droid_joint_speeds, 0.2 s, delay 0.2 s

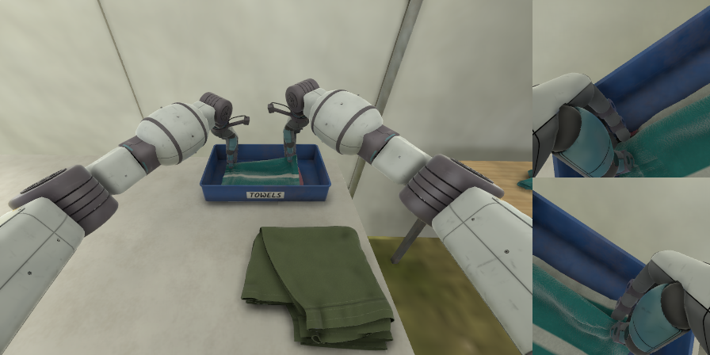R joints 104 19 -64 59 56 -85 35, 944 -92 87, -34 0 -94, 94 -1 -34, 0, tips 22 49 152, 30 69 154, 6 67 153. L joints 102 23 -65 59 55 -77 32, 961 142 50, -27 0 -96, -96 0 27, 15, tips 21 -41 153, 29 -76 155, 6 -76 155. Torso joints 395. Base. Head 0 39. Camera 235 0 556, 78 0 -63, 0 -100 0

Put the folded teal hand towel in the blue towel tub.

[0.00, 0.01, 0.01, 0.02, 0.00, -0.02, 0.01, 1.00, 0.000, 0.000, 0.000, 0.000, 0.000, 0.000, 0.000, 0.000, 0.000, -0.04, 0.07, -0.01, 0.17, -0.11, 0.09, 0.11, 0.81, 0.000, 0.006, 0.000, 0.000, -0.005, -0.002, 0.000, -0.012, 0.001, 0.000, 0.000, 0.000, 0.00, 0.00, 0.00]
